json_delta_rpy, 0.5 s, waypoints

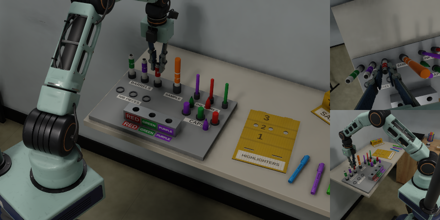R 591 201 107, 1 0 -100, 32 -95 1, 18. Base. Camera -453 -878 1270, 52 52 -67, 71 -70 0

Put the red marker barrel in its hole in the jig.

{"arm": {"position": {"x": -17.3, "y": -7.4, "z": 51.9}, "grip": 0.06}, "base": {"forward": 0.0, "left": 0.1, "turn_left": 0.0}}
